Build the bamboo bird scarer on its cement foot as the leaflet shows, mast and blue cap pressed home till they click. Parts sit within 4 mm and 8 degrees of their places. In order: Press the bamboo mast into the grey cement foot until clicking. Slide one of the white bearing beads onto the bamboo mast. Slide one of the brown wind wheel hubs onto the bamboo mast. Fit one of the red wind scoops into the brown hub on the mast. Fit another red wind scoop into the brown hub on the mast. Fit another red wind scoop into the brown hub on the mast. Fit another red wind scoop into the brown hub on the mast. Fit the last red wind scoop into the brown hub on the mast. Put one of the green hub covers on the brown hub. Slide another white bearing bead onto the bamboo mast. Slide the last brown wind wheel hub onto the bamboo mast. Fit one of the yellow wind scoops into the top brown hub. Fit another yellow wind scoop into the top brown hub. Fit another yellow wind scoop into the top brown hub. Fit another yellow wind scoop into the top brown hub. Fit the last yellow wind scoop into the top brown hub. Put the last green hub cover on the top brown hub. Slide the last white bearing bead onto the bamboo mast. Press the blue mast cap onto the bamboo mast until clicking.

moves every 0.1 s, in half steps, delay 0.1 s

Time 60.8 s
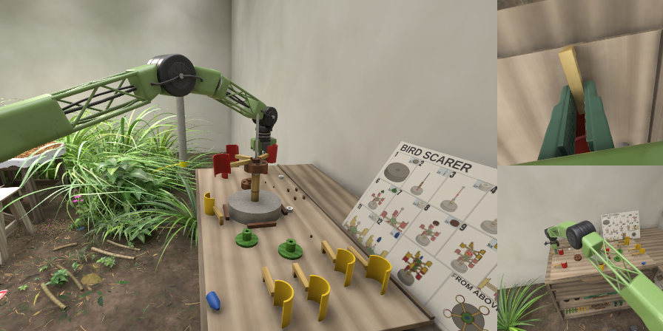C518 R520597533500600500596500529011e440495459

hold
hold
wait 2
R500480500
R501456495500498500500
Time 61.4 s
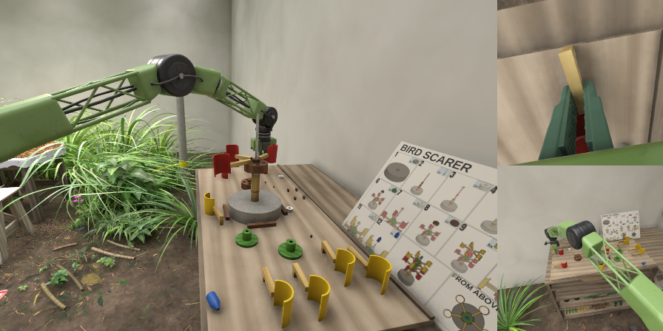C518 R520597533500600500596500529011e440494459

R508432470500490500500
R517422442501482502500
R523418420501476502500
R525422411498472501500
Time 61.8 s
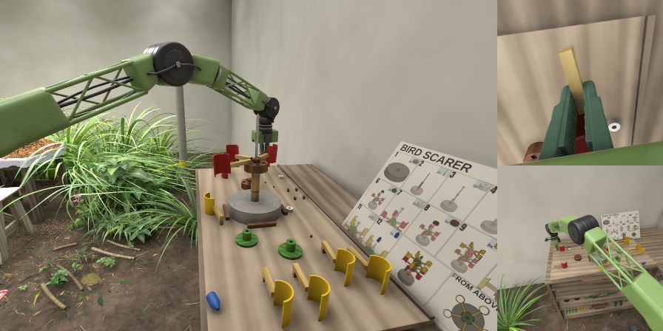C518 R523582525500600501593500538011e440480451

R526430406498470501500
R529432402500470500500
R529432399500470500500
R529434402498468501500
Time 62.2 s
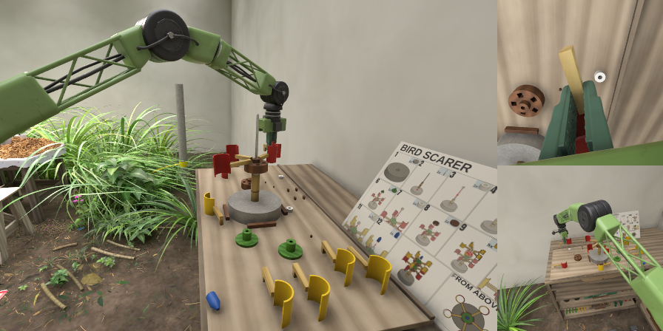C518 R529567504500600501582500557011e441465437

R529438399498468501500
R526438397500468500500
R522438395500468500500
R519442394499466498500
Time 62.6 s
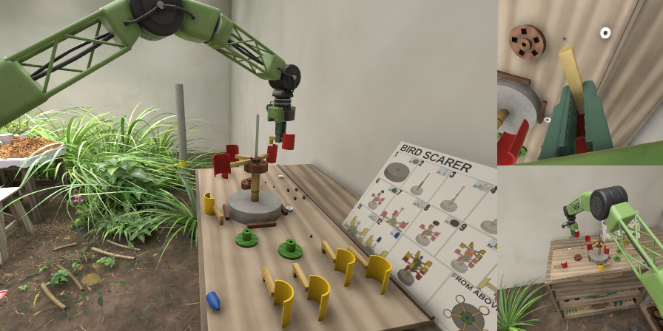C518 R534553483500600501566500575011e441453422

R513448391497466499500
R504450389498466501500
R496460386500464500500
R484472385500464500500
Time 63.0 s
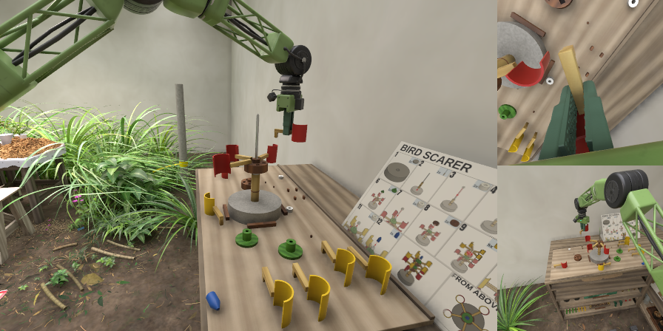C518 R536543462500600500548500588011e439443411

R467488387500466500500
R456510393498468501500
R458538409498472501500
R466560430498478501500
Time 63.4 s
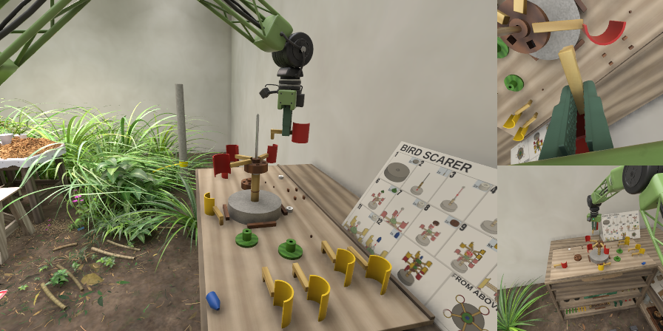C518 R529542435500600500521500598011e432429394

R480562458500488500500
R491546484500496500500
R497524499
R500510500
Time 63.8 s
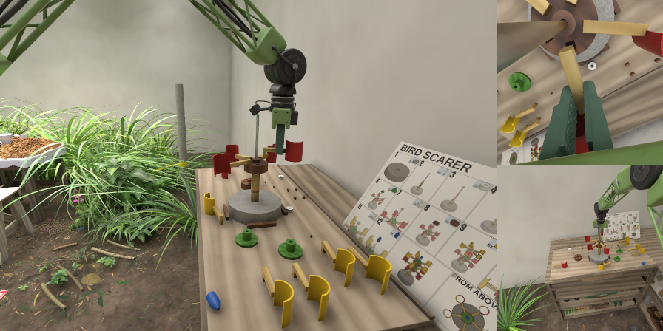C518 R525553428500600500513500599011e434429392

R500500500
hold
hold
hold
R500512500
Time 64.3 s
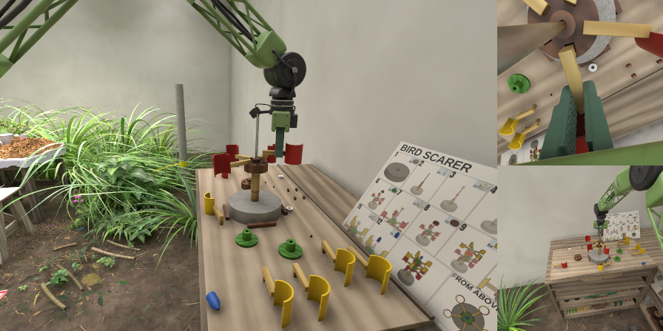C518 R525554428500600500513500599011e434429392

R500524500
R501530502
R501526502500498500500
R502518503500492500500
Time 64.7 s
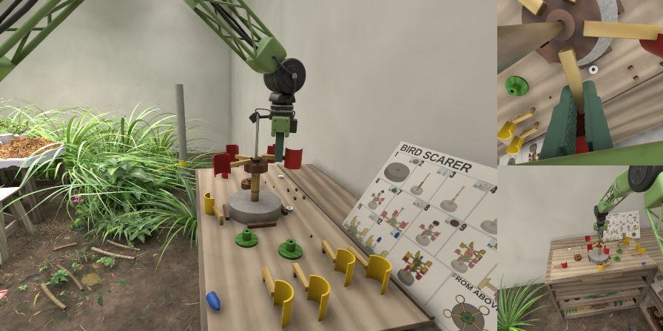C518 R525558428500600500513500599011e436432393

R501510506500490500500
R500504504500492500500
hold
hold
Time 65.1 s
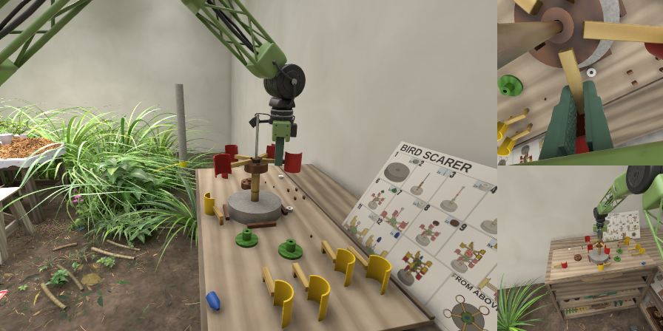C518 R525561429500600500507500600011e436432394

hold
R500500500500500500515
hold
hold
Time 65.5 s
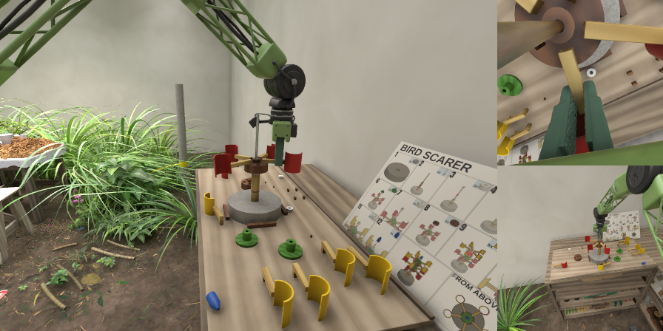C518 R525561429500600500507500600019e436432394

hold
R500496500
R500478500
R500456504500502500500
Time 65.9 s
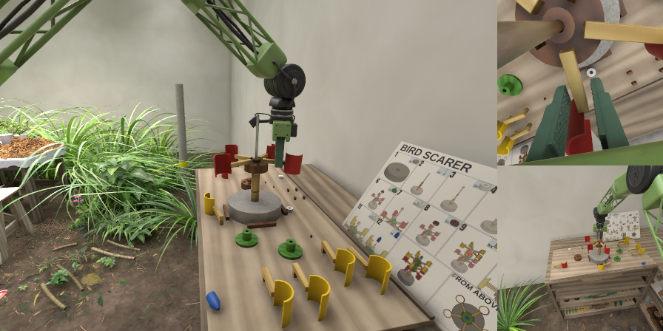C518 R525559429500600500507500600026e436432394

R499436531500510500500
R501428562500520500500
R502440594500528500500
R500462611500536500500
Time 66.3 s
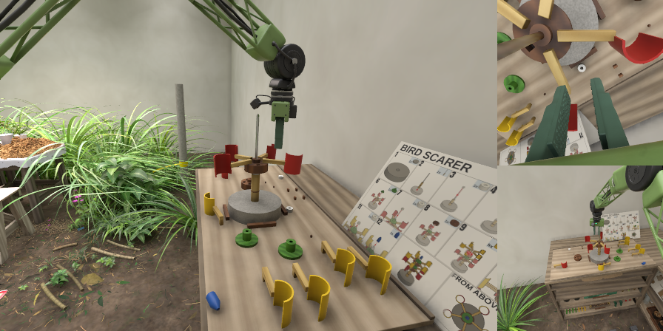C518 R526545441500600500520500598026e432430398

R487488621500542500500
R470504619500544500500
R454518612500544500500
R444530607500544500500
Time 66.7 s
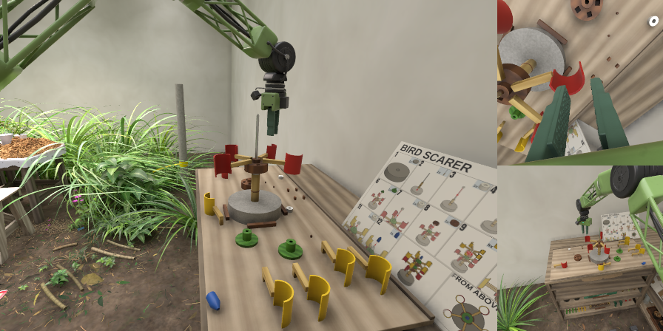C518 R520545466500600500550500587026e429434412

R436538600502544499500
R430542594502544499500
R427548589500542500500
R426550587500542500500
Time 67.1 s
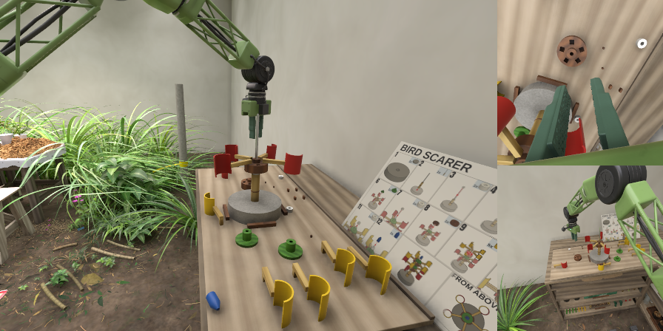C518 R506554487500600500575500566026e423437425

R424554584501540502500
R425556581501540502500
R428562579500538500500
R429568576500536500500
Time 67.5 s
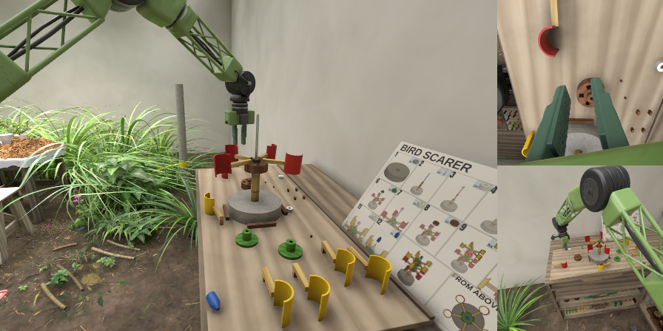C518 R489566504500600500591500541026e418441438

R437576567500532500500
R451578554500528500500
R469566534502518499500
R487550514
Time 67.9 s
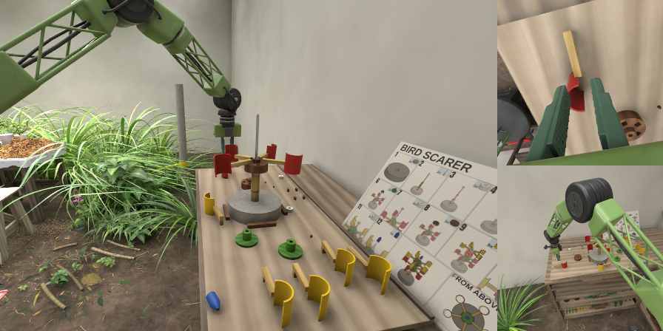C518 R479580515500600499597500523026e415447447

R498524504
R498510501501500502500
hold
hold
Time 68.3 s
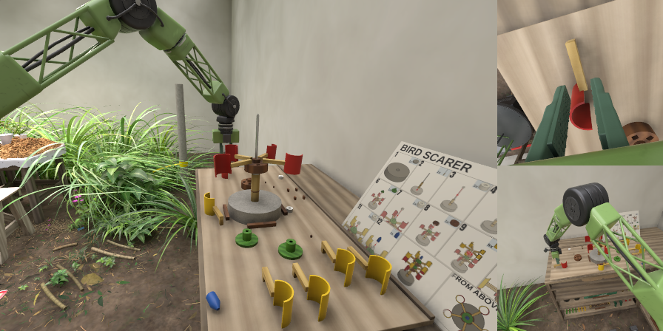C518 R478585516500600500598500521026e416450450

R500514500
R502528499
R503542501
R500544500
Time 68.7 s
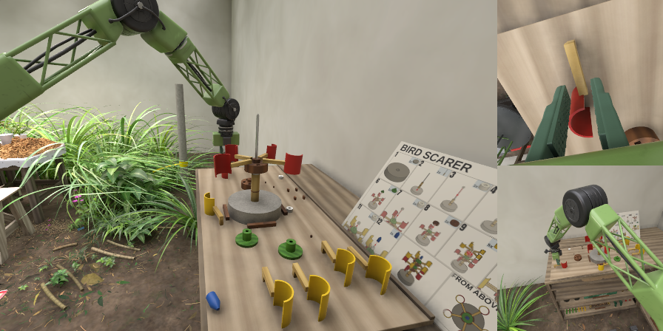C518 R479590516500600500598500521026e418453451

R500540500
R500530500
R500516500
hold
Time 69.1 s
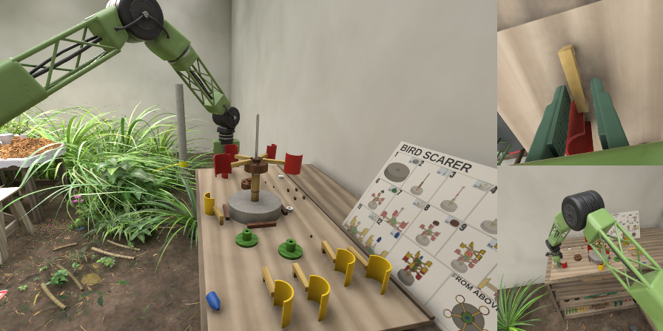C518 R478597516500600500598500521026e419457453

hold
R499498498500500500474
hold
R500500500
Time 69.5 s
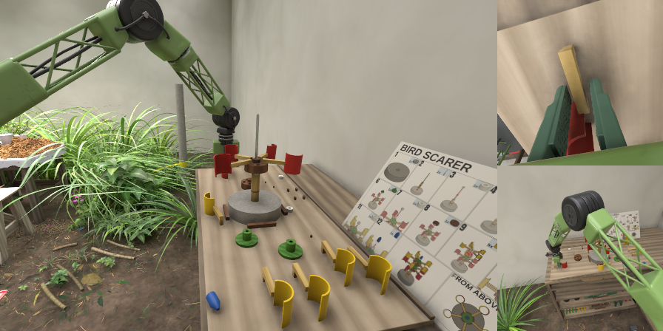C518 R478597516500600500598500521012e419457453

hold
hold
hold
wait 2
R500478500
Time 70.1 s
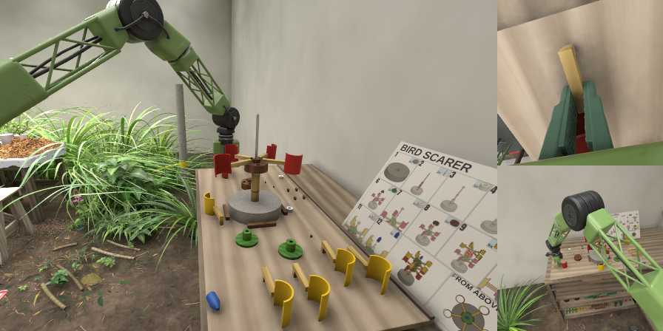C518 R478597516500600500598500521011e419457453

R499456494
R487434466
R478426434
R472422412
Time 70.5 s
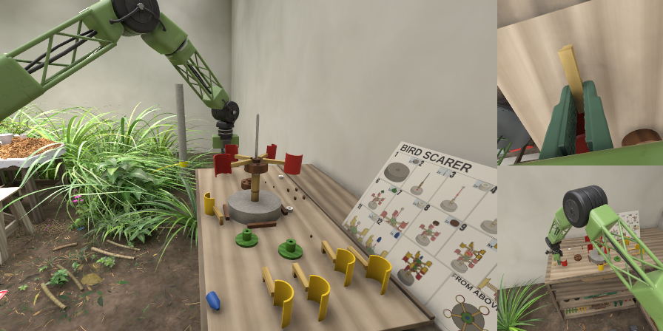C518 R477587512500600500598500522011e415446446

R469430403
R466438397
R465438396
R464440394
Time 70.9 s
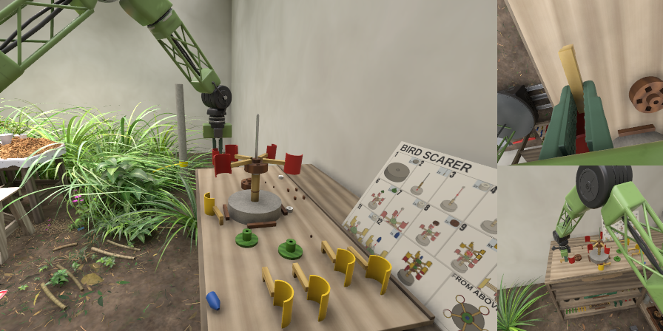C518 R470572491500600501598500521011e408427430

R464444394
R465444393
R469444391
R473444391
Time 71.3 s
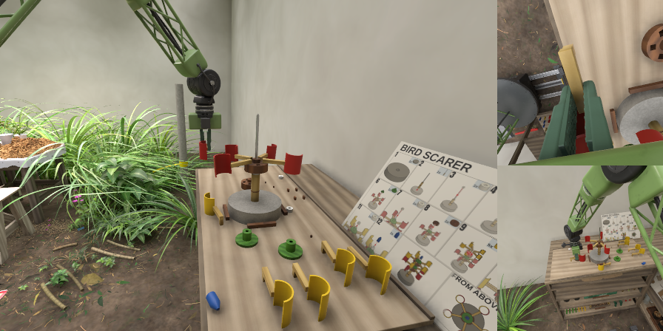C518 R462560468500600501598500521011e399412413

R480446391
R491446389
R504446389
R526450390
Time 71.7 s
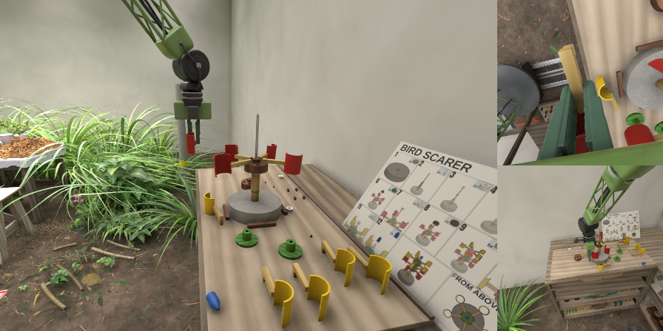C518 R459548444500600501598500521011e391402395

R549458397
R575470414
R597480432
R613492452
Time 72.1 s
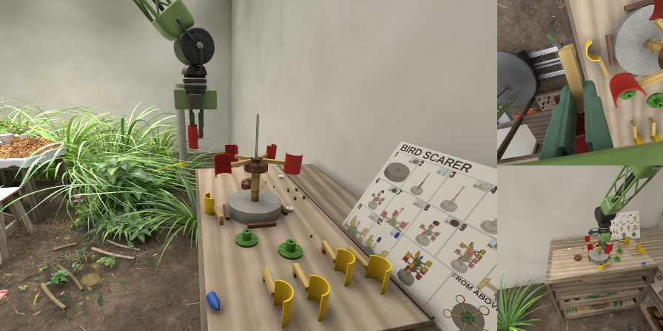C518 R471540424500600501598500522011e395401384

R620502467
R623512477
R620522479
R609540480
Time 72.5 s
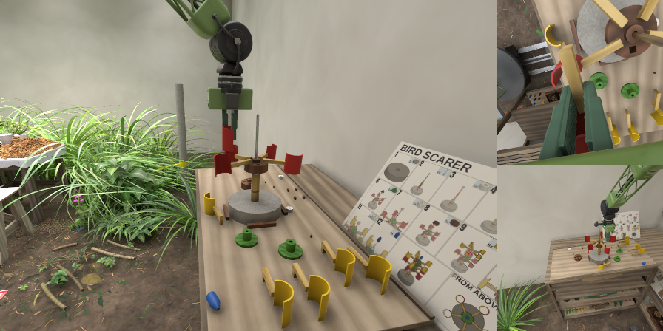C518 R496541417499600500598501522011e412410383

R592554483
R558556492
R524546498
R504524500
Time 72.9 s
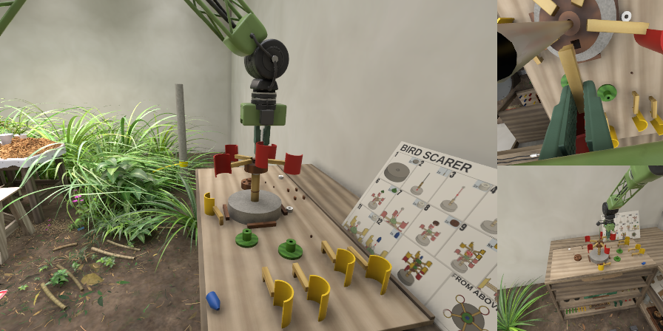C518 R512551414499600500598501521011e425419384

R500510500
hold
hold
R500500500
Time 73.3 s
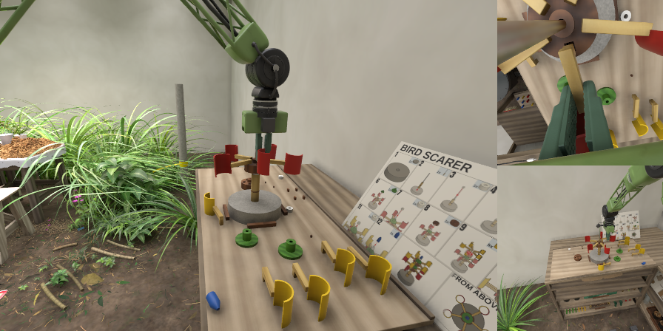C518 R513553414500600500598500521011e426420384

hold
R500504500
R500514500
R502522499
R502524499
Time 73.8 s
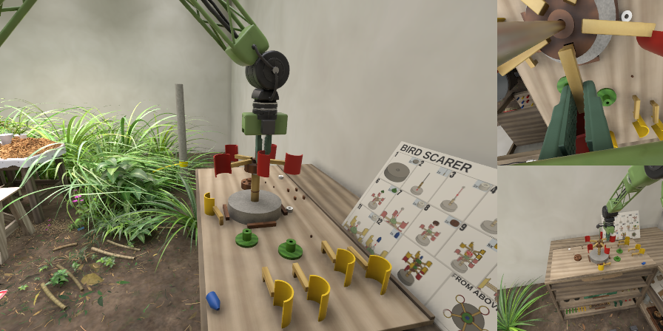C518 R513556414500600500598500521011e427421384

R500522500
R500522500
R500516500
R500508500
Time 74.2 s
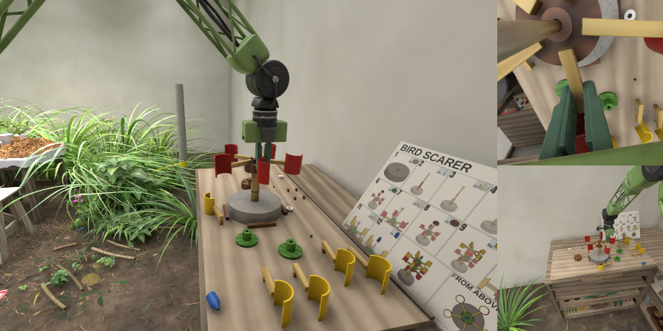C518 R513560414500600500598500521011e429423385

hold
hold
hold
R497500499500506500500
R493500500500510500500
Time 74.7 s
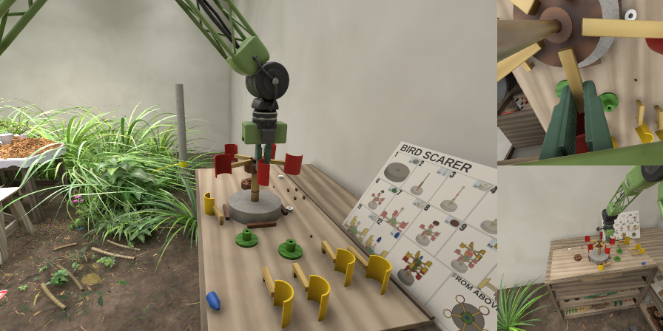C518 R512560414500600500598500520011e429423385

R495500499500508500500
hold
hold
hold
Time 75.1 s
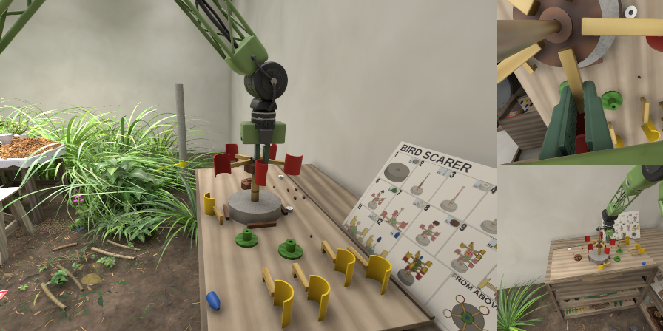C518 R512560414500600500599500516011e428422385

hold
R500500500500500500515
hold
hold
hold
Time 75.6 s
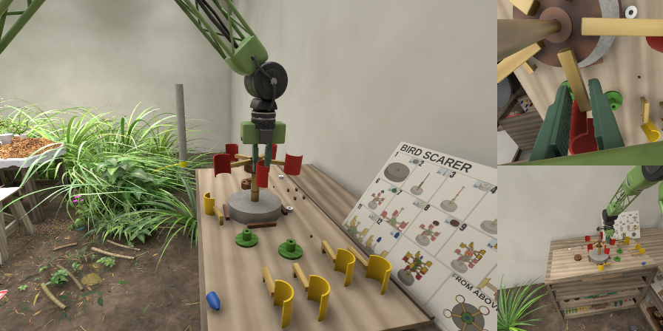C518 R512560414500600500599500516026e428422385

R500488500
R500464500
R492434498
R480406493
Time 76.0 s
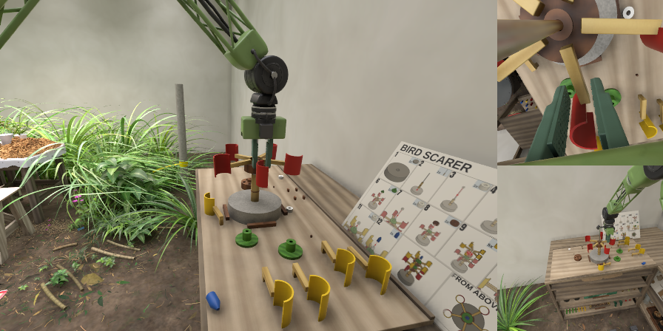C518 R511553413500600500599500516026e425419384

R456426484
R427492473
R421538472498500501509
R435530476
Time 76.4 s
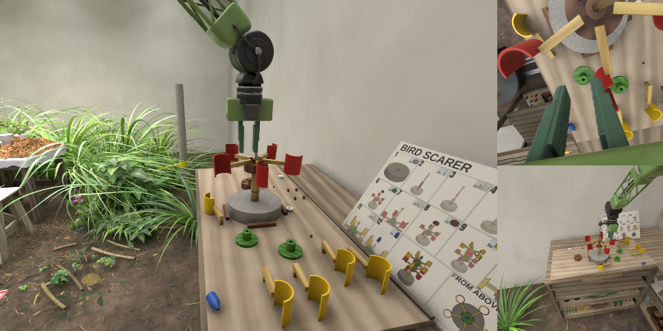C518 R498548409500600500599500516026e414411380

R459512485
hold
hold
R500500500
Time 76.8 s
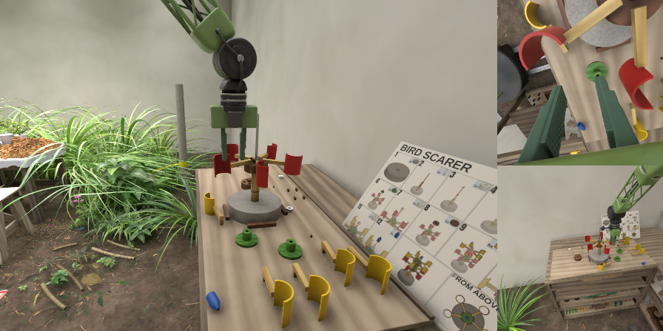C518 R493550407500600500599500516035e412409379

hold
R500500500
hold
hold
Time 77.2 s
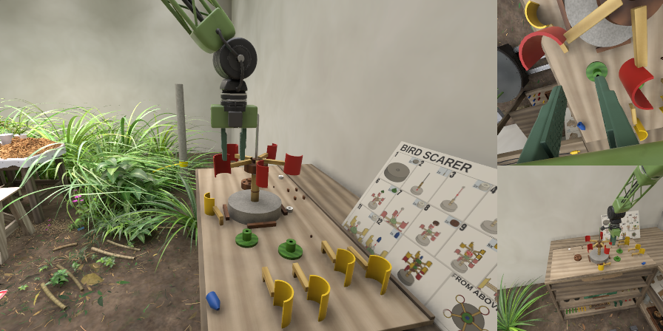C518 R493549407500600500599500516035e412409379

hold
B500500495
B500500482
B500500464
B500500448
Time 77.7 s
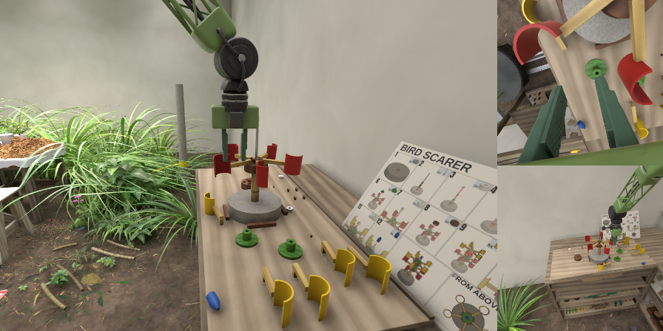C518 R495549401500600500599500513035e414409374

B500500439
B500500438
B500500444
B500500457
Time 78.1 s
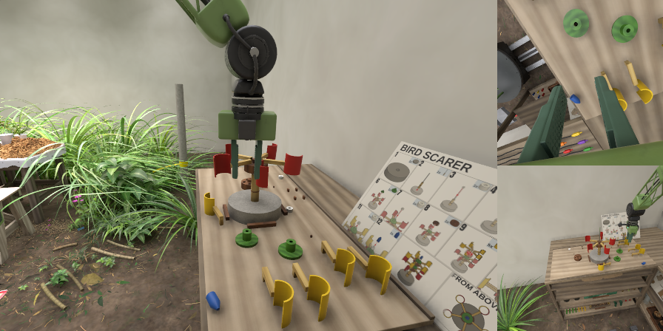C518 R503549367500600500600500495035e418409355

B500500475
hold
hold
hold
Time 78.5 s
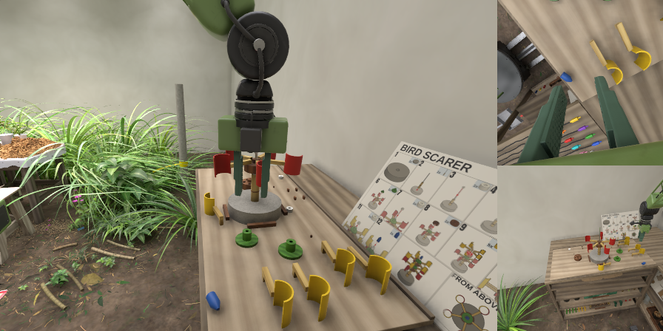C518 R504549354500600500599500489035e418409350

hold
hold
R501514513501496502500
R502532531505490504500
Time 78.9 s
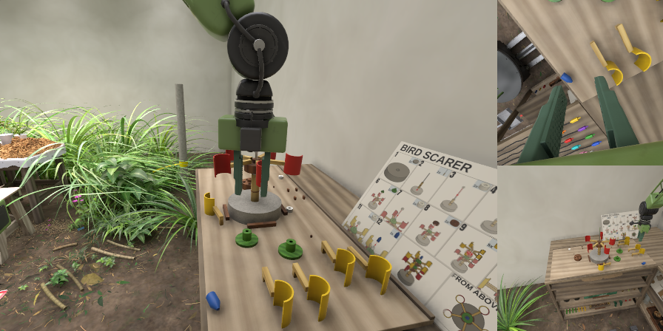C518 R504550355500600500599500489035e419409350

R502554552516478512500
R501564564524464518500
R502568571532454519500
R499564570536450518500
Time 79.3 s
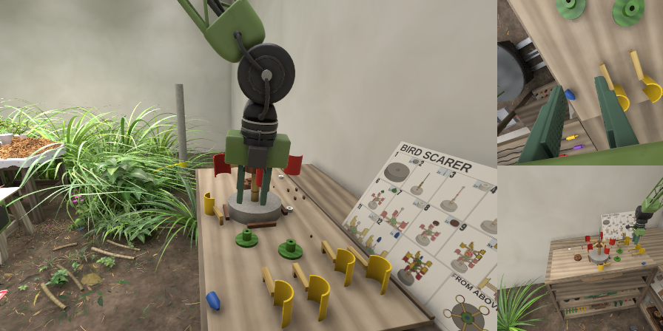C518 R505561366489599512599510510035e432419353

R497560567541450515500
R498562568546450515500
R497562567548452511500
R495564563547456509500
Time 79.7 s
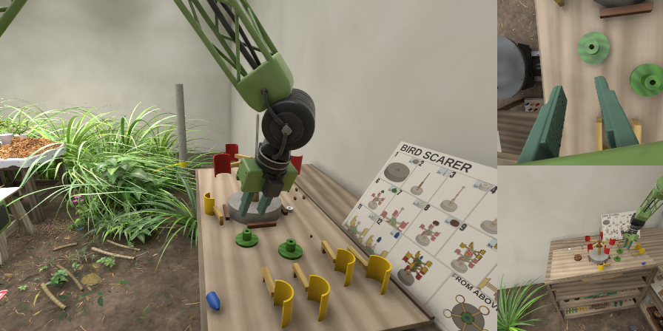C518 R504575381470589533586511549035e448434354

R494554550538468506500
R494544534524482502500
R495524515512492500500
R499510505
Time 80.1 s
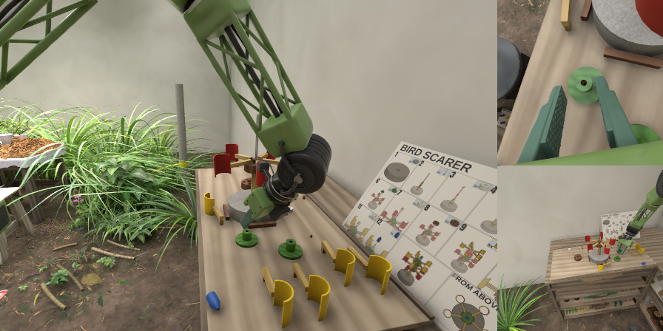C518 R503585390459580545575501567035e457444356

hold
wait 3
R498500501
hold
hold
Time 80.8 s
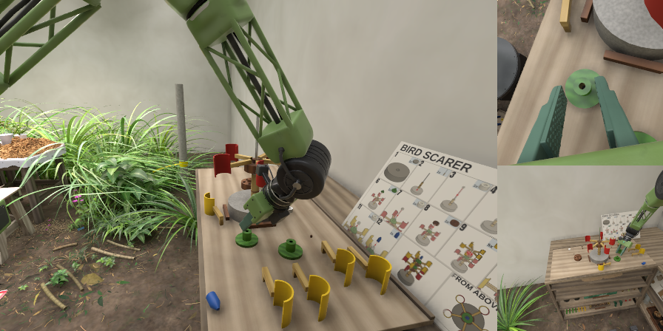C518 R503586390459579546574500567035e458445356

hold
R496520505
R492538510
R491546512
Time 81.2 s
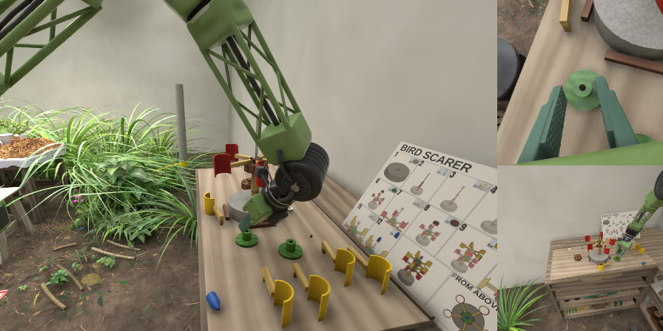C518 R502590392458579545574500567035e459447357

R492538510
R494524506
hold
hold
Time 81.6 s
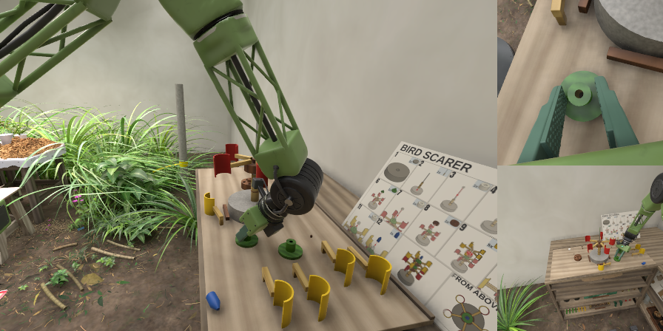C518 R501595393459579546574500567035e461450358

R500500500500500500465
R500500500
hold
hold
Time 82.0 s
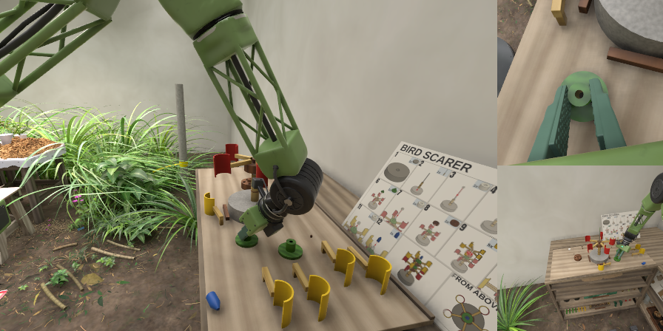C518 R501595393459579546574500567023e461450358

hold
hold
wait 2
R503476501
R508450502
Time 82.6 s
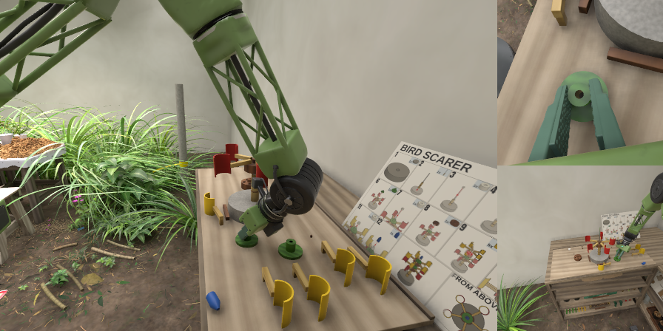C518 R501595393458579546574500567022e461449358

R529424506499498498500
R557410511500496500500
R576404516500494500500
R586408517500494500500
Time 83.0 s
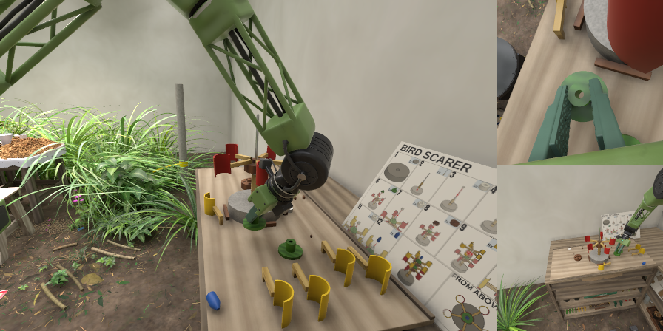C518 R509578394458579544573500569022e456444358

R592410518500494500500
R594412519500494500500
R595414521502494499500
R593414524503494501500
